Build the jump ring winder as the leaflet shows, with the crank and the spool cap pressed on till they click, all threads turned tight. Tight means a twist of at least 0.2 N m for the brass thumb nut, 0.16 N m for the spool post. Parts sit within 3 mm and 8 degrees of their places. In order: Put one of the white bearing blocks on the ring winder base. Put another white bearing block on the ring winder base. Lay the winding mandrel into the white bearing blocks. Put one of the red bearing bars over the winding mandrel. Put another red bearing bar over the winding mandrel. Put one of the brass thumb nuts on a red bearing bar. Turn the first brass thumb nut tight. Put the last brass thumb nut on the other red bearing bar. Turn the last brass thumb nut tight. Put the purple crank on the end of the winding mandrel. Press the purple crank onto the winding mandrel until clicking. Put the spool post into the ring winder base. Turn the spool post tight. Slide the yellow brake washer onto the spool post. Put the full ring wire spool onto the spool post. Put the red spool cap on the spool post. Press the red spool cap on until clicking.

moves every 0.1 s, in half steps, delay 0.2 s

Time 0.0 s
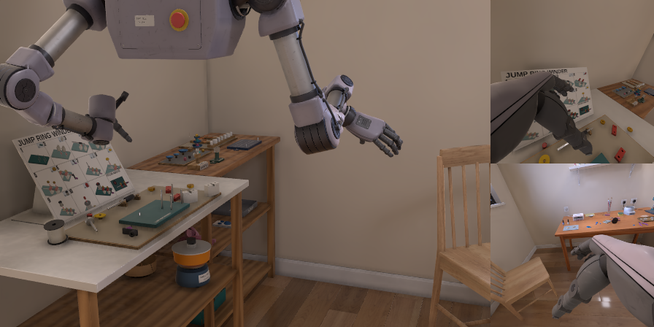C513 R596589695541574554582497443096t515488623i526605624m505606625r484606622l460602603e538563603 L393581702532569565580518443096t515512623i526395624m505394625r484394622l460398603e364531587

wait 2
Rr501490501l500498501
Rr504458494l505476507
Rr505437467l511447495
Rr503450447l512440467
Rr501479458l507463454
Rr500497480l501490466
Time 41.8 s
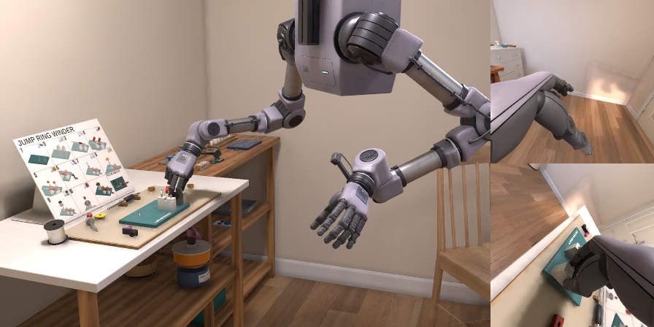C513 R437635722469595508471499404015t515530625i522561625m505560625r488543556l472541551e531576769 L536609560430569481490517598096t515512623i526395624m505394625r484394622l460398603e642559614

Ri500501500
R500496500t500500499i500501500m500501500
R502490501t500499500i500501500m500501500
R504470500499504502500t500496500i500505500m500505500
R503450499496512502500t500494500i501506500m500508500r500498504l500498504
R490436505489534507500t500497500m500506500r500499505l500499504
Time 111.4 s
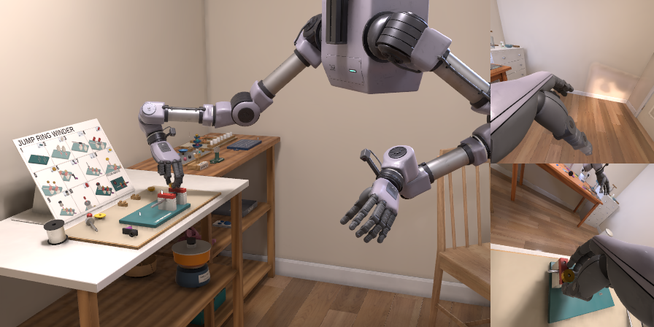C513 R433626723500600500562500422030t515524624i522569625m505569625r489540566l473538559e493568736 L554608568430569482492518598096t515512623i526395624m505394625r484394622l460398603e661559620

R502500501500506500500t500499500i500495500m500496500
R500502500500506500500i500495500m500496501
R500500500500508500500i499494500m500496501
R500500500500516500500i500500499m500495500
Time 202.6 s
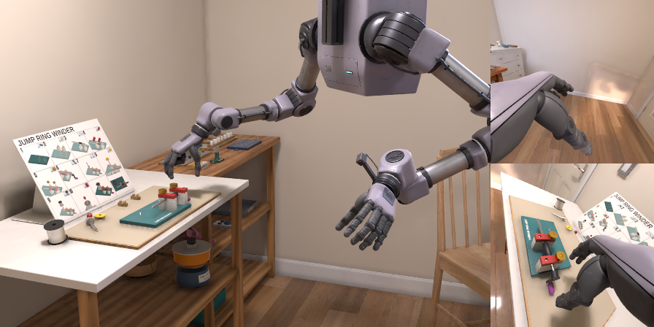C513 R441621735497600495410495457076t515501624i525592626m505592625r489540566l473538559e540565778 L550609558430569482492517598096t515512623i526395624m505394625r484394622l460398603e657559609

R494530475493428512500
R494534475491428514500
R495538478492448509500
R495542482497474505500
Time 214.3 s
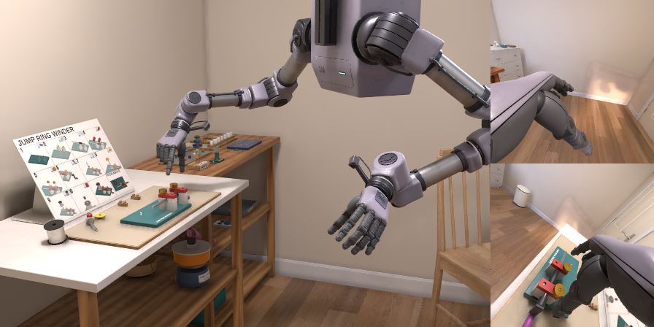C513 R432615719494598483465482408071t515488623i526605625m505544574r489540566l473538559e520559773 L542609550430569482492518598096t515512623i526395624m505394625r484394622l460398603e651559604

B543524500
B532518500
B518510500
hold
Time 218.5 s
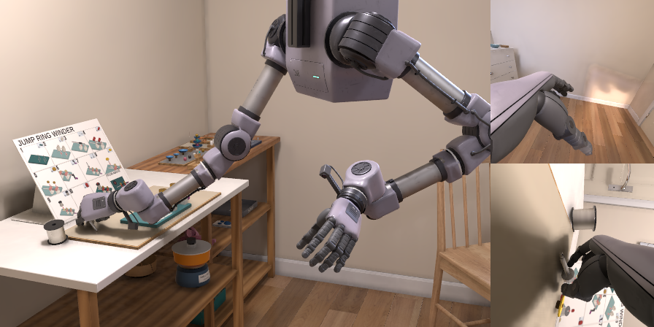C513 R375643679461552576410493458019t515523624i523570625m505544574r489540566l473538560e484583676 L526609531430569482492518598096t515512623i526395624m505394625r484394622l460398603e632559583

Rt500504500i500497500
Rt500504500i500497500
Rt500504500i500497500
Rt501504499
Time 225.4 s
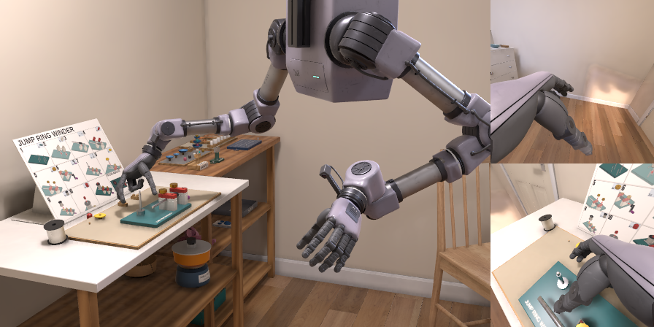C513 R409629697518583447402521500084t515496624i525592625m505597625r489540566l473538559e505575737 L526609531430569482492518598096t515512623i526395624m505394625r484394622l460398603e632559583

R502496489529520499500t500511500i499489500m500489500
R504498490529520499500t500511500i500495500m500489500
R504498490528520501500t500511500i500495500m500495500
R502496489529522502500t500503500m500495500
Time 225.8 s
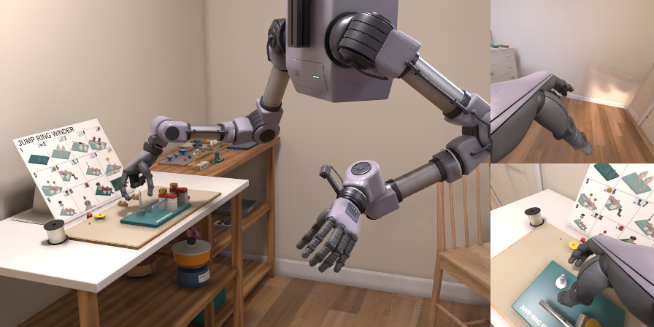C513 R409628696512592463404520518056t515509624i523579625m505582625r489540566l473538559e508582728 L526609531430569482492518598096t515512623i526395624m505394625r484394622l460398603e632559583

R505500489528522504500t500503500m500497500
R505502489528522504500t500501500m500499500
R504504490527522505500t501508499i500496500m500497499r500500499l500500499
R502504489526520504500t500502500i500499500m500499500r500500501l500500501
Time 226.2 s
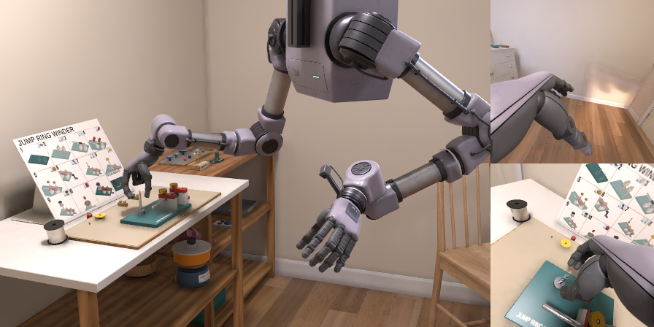C513 R410627695506598480407513536042t515517624i523574625m505575625r489540566l473538559e509589713 L526609531430569482492518598096t515512623i526395624m505394625r484394622l460398603e632559583

R505510489521516504500t500505500i500498500m500497500r500500499l500499500
R505520489514510504500t500498500i500502500m500500501r500500501l500500501
R505528492508506503500
R503528495m500501500
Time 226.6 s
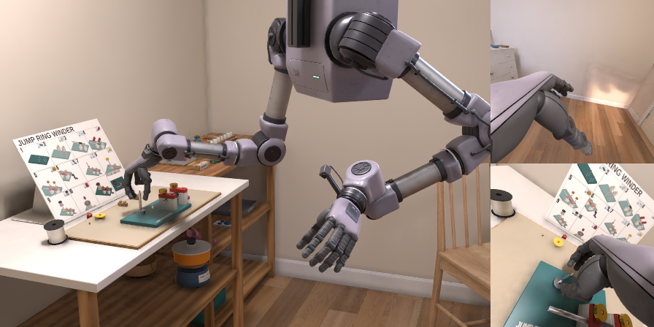C513 R410628694501600497413503550035t515522624i523572625m505573625r489540566l473537560e511593697 L525608531430569482492518598096t515512623i526395624m505394625r484394622l460398603e632559583

R501524498
R500520500
R500512500
hold
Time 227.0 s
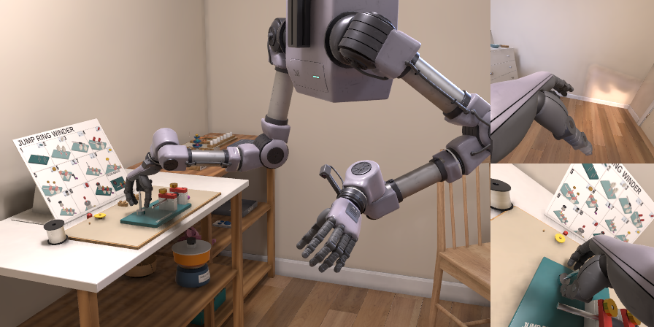C513 R411634692500600500415500552038t515520624i523574625m505573625r489540567l473538560e512594694 L526608531430569482492518598096t515512623i526395624m505394625r484394622l460398603e632559583

hold
hold
R500514500t500503500i500497500m500497500
R500526500i500499500m500499500r500500499l500500499
Rt500509499i500496500m500496499r500500498l500500498
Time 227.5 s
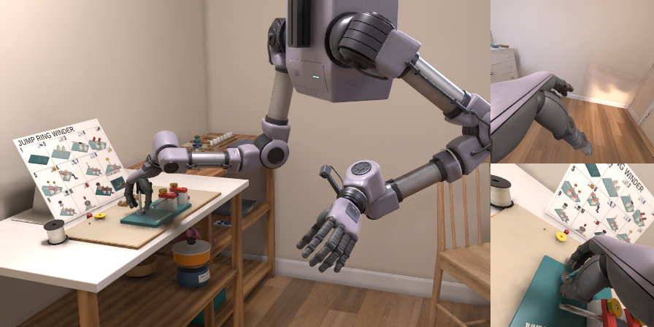C513 R411635692500600500415500552038t515520624i523574625m505573625r489540567l473538560e513594693 L526609531430569482492517598096t515512623i526395624m505394625r484394622l460398603e632559583

R500508500t500501500i500498500m500499500r500500499l500500499
R500500500t500504500i500498500m500497500
Rt500498501m500500501r500500501l500500501
Ri500499500m500499500
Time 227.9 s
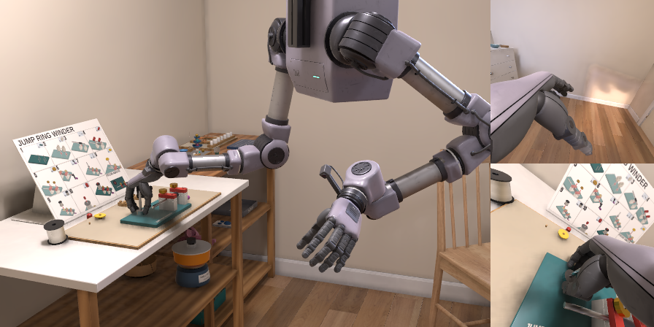C513 R411639692500600500415500552029t515526624i523570625m505570625r489540565l473538558e513594693 L526609531430569482492518598096t515512623i526395624m505394625r484394622l460398603e632559583

Rt500502500i500496500m500496500
R500500500500504500500t500505500m500495500
Ri500496500m500495500
R500500500500506500500t500504500i500496500m500495500
Rt500499500i500496500m500495500
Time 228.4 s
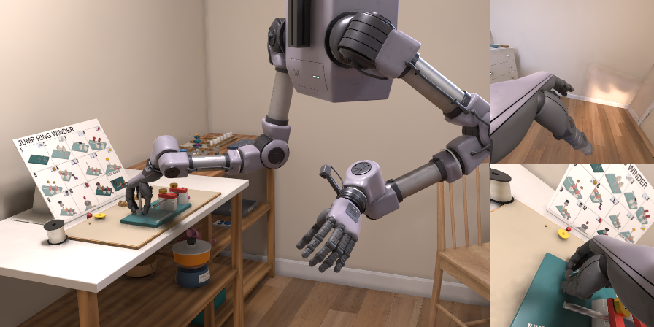C513 R411639692500600500415500553024t515527624i522567625m505566625r489540566l473538559e513594693 L526609531430569482492517598096t515512623i526395624m505394625r484394622l460398603e632559583

R498500499500506500500i500498500m500500499
R500500500500512500500t501511497i500497499m500496498r500500499l500500499
R500500500500526500500t502521493i499493497m500492496r500500497l500500497
R500500500500560500500t503527490i499489496m500488495
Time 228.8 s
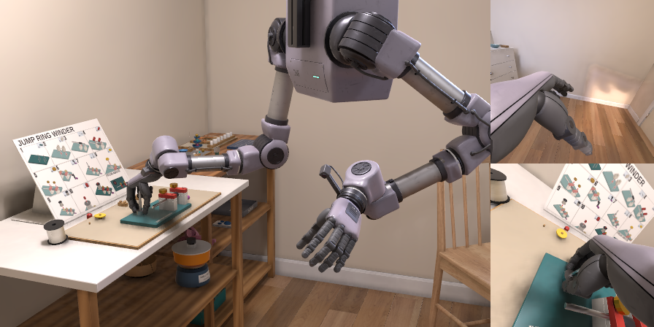C513 R411639693500600500417500556021t515527625i522564625m505563626r489540566l473538559e512594692 L525609531430569482492517598096t515512623i526395624m505394625r484394622l460398603e632559583

R497500501500592500500t503525491i499488496r500500497l500500498
R497498501500608500500r500500497l500500498
R499498502500612500500l500500498
R499500502501614498500r500500497l500500498
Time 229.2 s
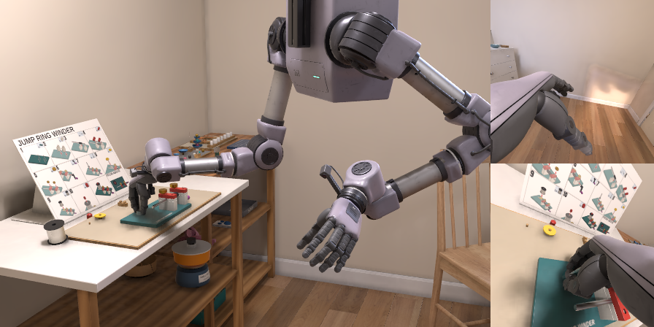C513 R411639692500600499445500583017t515531624i522563625m505562625r489540563l473538557e506593685 L526608531430569482492518598096t515512623i526395624m505394625r484394622l460398603e632559583

R499500502501614498500
R499500502501614498500r500501497l500501498
R501498503500606500500
R501498503500570500500
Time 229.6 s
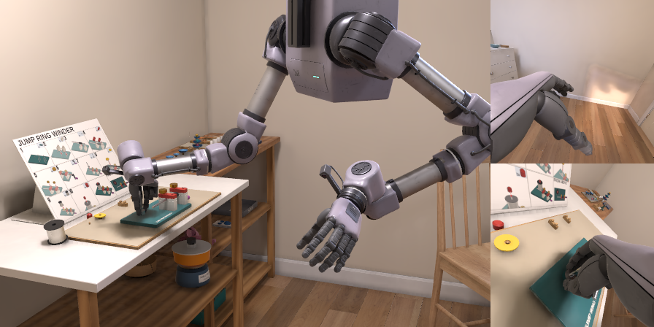C513 R411639693500600500521500598017t514531624i522563625m505562625r489540559l473538554e487585677 L526608531430569482492518598096t515512623i526395624m505394625r484394622l460398603e632559583

Rr500501498l500501498
hold
R501498503498500499500
hold
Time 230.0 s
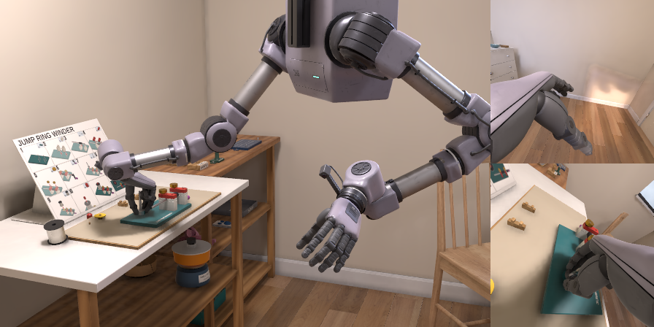C513 R411639693499600501566500575017t514531624i522563625m505562625r488541557l473539552e474577676 L525608531430569482492518598096t515512623i526395624m505394625r484394622l460398603e632559583

hold
R500500500500498500500t503519494i499491497m500492497r500501500l500501500
R500500500500494500500t501506498i500497499m500497499
R500498500500488500500t500499500i500501500m500501500r500499500l500499500
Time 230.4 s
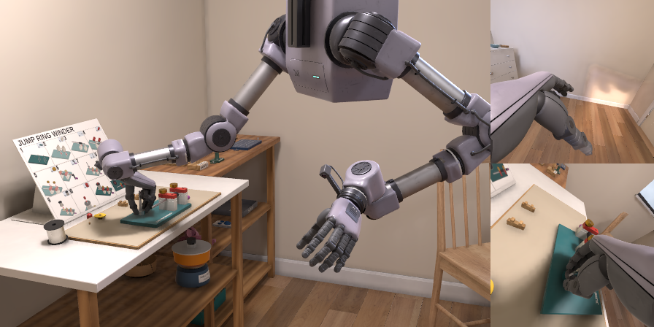C513 R411639693500600500566500575017t514530624i522563625m505562625r488542556l472539551e474577676 L526608531430569482492518598096t515512623i526395624m505394625r484394622l460398603e632559583

R499498502500478500500r500499500l500499500
R499498502500440500500i500501500m500501500
R498496499500402500500t499500500i500501500m500501500
R501498498500380500500t500498500i500503500m500502499
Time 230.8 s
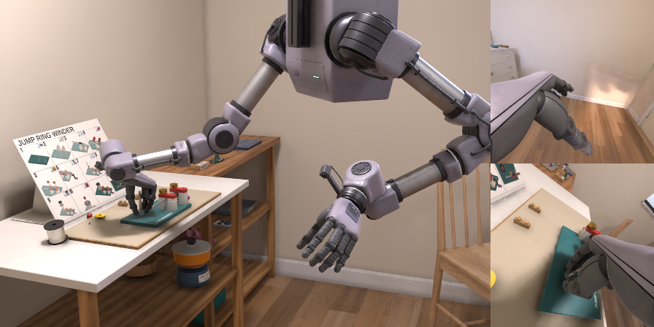C513 R411639693500600500556500583021t514528624i522565625m505564625r488542556l472539551e476578676 L526608531430569482492518598096t515512623i526395624m505394625r484394622l460398603e632559583

R501500498500376500500t500495500i500505500m500505500r500499503l500499502
R502500501502376501500t500494500i500503500m500505500r500499505l500499504
R501500498501378503500t501497500i500502500r500500507l500499506
R501502498499376502500r500499506l500499505
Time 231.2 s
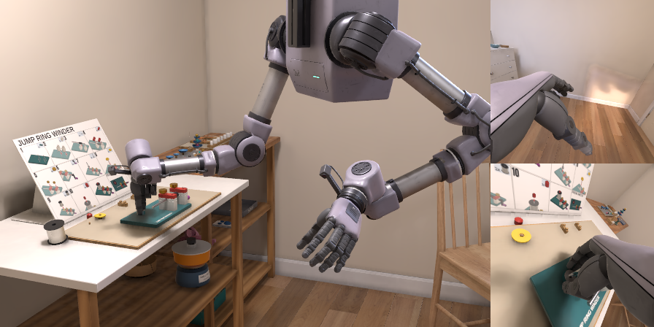C513 R411638693501600500477501597028t514525624i522568625m505568625r488541557l473539552e495589679 L526609531430569482492517598096t515512623i526395624m505394625r484394622l460398603e632559583

R500500500499376502500r500499505l500500504
R500500500499378502500t500501500
R501500498497378501500
R501500498497378501500l500500501
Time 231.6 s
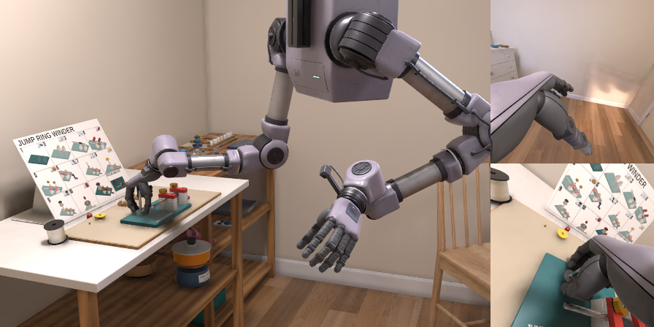C513 R411638692501600501410500544032t515523624i522569625m505570625r489540565l473538558e512594693 L526609531430569482492517598096t515512623i526395624m505394625r484394622l460398603e632559583

R500498500497376501500
R500498500497378501500
R500498500497378498500
R500498500497376498500
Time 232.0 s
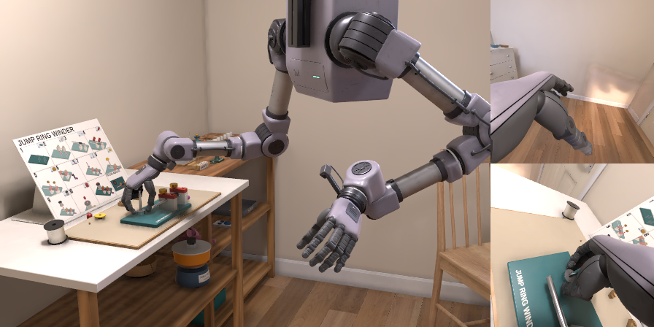C513 R411638692500600502408501460031t515524624i522569625m505570625r489540566l473538560e514589715 L526609531430569482492517598096t515512623i526395624m505394625r484394622l460398603e632559583

R499498502497378498500
R500498500497378498500
R500498500497376498500
R498498499497376498500
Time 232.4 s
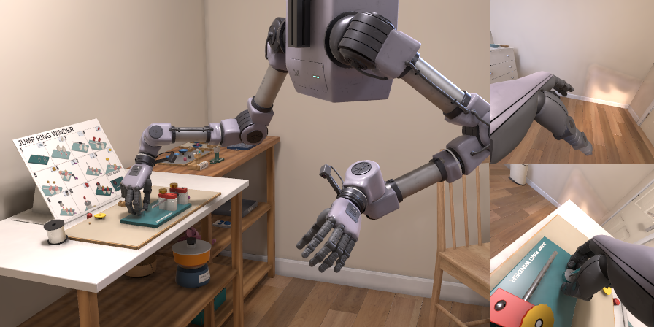C513 R412639693500600502471502404031t515524624i522569625m505570625r489540566l473538560e498581724 L526609531430569482492517598096t515512623i526395624m505394625r484394622l460398603e632559583

R499500497498386496500
R502498497498426496500
R502498497499470497500
R503500502502494497500
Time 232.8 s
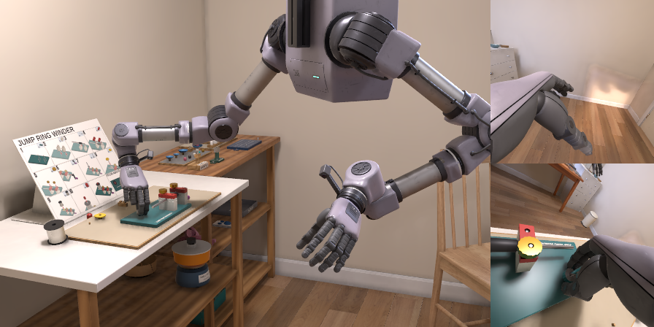C513 R411639693499600499550500414031t515524624i522569625m505570625r489540566l473538560e476575709 L525608531430569482492518598096t515512623i526395624m505394625r484394622l460398603e632559583

hold
hold
R500500500500502500500t500501500m500499500
R502500501500504500500t500505500i500496500m500495500
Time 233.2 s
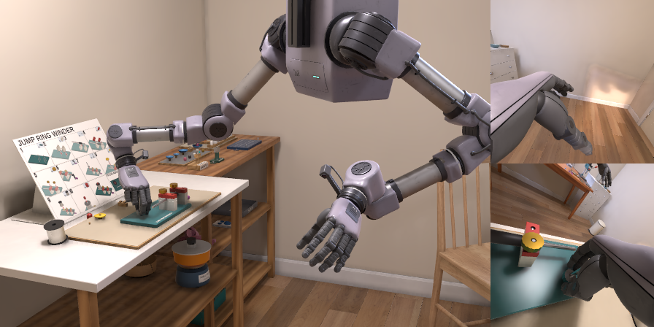C513 R412639693500600500556500417031t515524624i522569625m505570625r489540566l473538560e472573705 L525608531430569482492518598096t515512623i526395624m505394625r484394622l460398603e632559583

R500500500500506500500
R500500500500506500500t500504500i500496500m500495500
Rt500499500i500496500m500495500
R501500498500506500500i500496500m500495500
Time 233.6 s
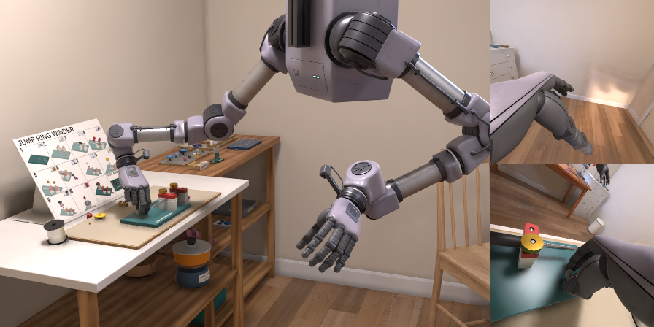C513 R412639693500600500553500415024t515527624i522566625m505566625r489540566l473538560e473573705 L526609531430569482492517598096t515512623i526395624m505394625r484394622l460398603e632559583

R501500498500514500500i500496500m500499500
R500500500500526500500i500496500m500501500
R499500502500562500500i500498500
R499502502502598501500t501510498i500497499m500494498r500501499l500500499
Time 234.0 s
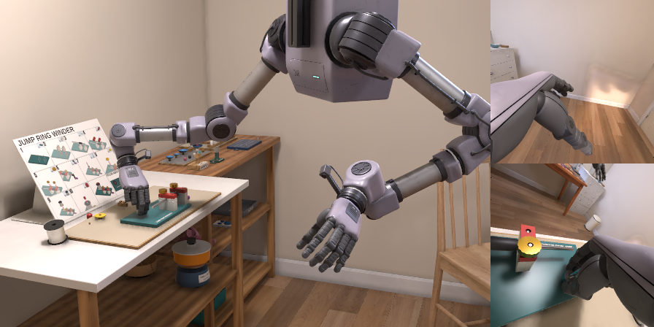C513 R412639692500600500547500412022t515526624i522562625m505563626r489540566l473538560e474574707 L526608531430569482492518598096t515512623i526395624m505394625r484394622l460398603e632559583

R502502501499616502500t502518495i499492497m500490496r500500497l500500497
R500500500499620502500t502525491i499488495m500486494r500500497
R500500500499620502500r500500497l500500498
R498500499499624502500t502522492r500500497l500500498
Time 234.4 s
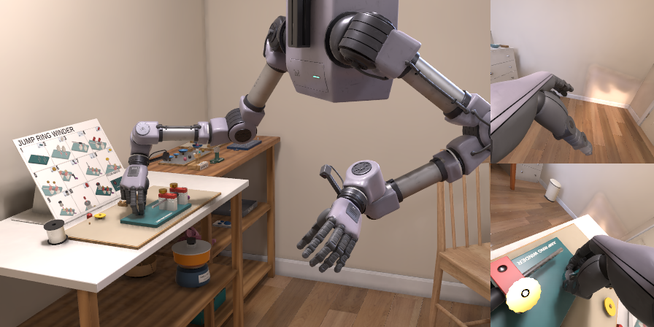C513 R412639692501600501482501402018t515529624i522561625m505562625r489540564l473538558e490579720 L526609531430569482492517598096t515512623i526395624m505394625r484394622l460398603e632559583

R498500499501624503500r500500497l500500498
R498500499501622503500r500500497l500500498
R500500500501622503500r500501497l500500498
R499498502501624503500
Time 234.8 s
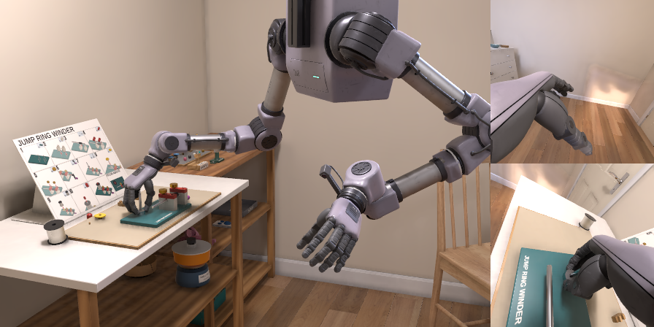C513 R412639692501600500413501450017t515530624i522561625m505562625r489540560l473538555e509585721 L526609531430569482492518598096t515512623i526395624m505394625r484394622l460398603e632559583

R499500502502624501500m500486494r500501498l500501498
R499500502503622499500
R499500502503624499500
R500500500503624499500t503522492r500501499l500501499
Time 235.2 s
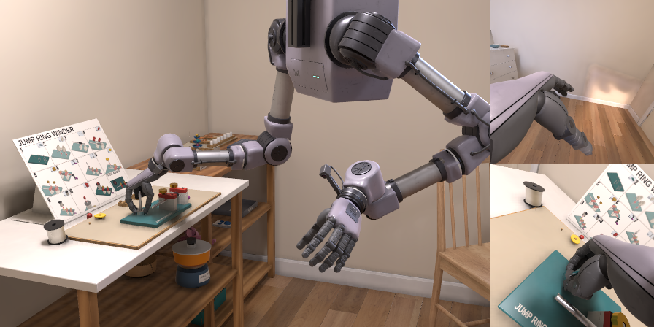C513 R411639692500600498406501533017t515530623i522561625m505562625r488541557l473539553e515593702 L526608531430569482492518598096t515512623i526395624m505394625r484394622l460398603e632559583

R502500501503626499500
R502500501504624498500
R502498501502622497500
R502498501501622498500
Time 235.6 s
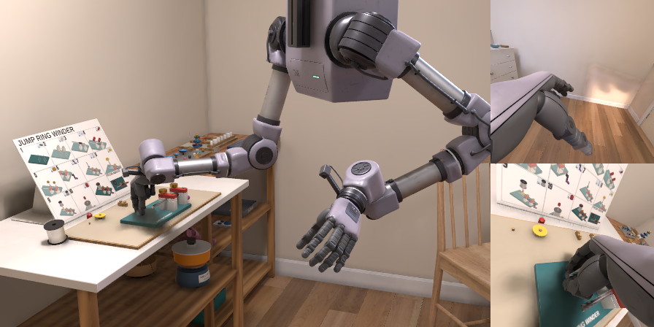C513 R411639693499600499465501594017t515530624i522561625m505562625r488542556l472540552e504592684 L525608531430569482492518598096t515512623i526395624m505394625r484394622l460398603e632559583

R502500501501622498500
R502498501501616498500
R503498499501574498500
hold
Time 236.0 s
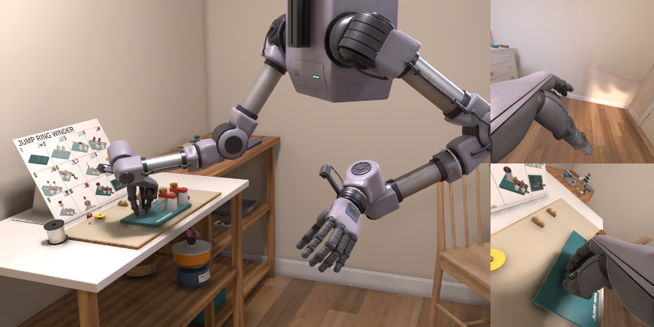C513 R411639693500600500547500588017t516530624i522561624m505562625r488542556l472540552e482582676 L525608531430569482492518598096t515512623i526395624m505394625r484394622l460398603e632559583

Rt501519494i499491497m500488495r500501500l500501499
Rt501521493i499490497
R500500500500500500500t501523492i499489497m500487494
hold
